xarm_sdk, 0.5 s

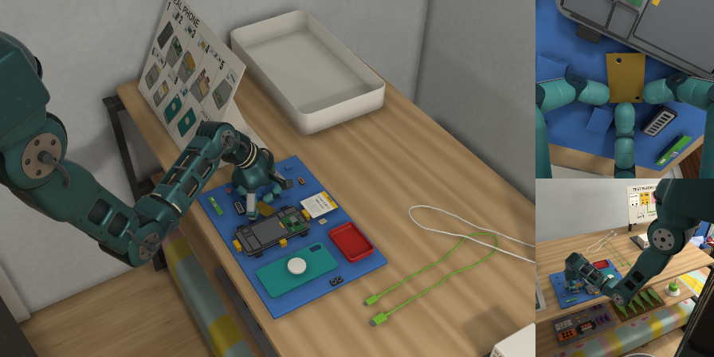R 524 -63 11, 0 0 -100, -80 60 0, 22, tips 0 -25 137, 23 13 136, -6 3 136. Base. Camera -262 -603 1041, 60 38 -70, 49 -87 -5
arm.set_servo_cartesian([524.0, -63.4, 10.6, 179.9, 0.1, -127.2])
arm.set_gripper_position(127)
arm.move_thumb(0.0, -24.5, 136.5)
arm.move_index(23.4, 13.5, 136.3)
arm.move_middle(-5.6, 3.2, 135.5)
base.move(0.0, 0.0, 0.0)

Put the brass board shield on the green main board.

arm.set_servo_cartesian([521.2, -94.3, 38.5, 179.9, 0.0, -135.5])
arm.set_gripper_position(42)
arm.move_thumb(0.0, -20.6, 135.5)
arm.move_index(19.4, 11.5, 134.3)
arm.move_middle(-4.1, 2.2, 134.1)
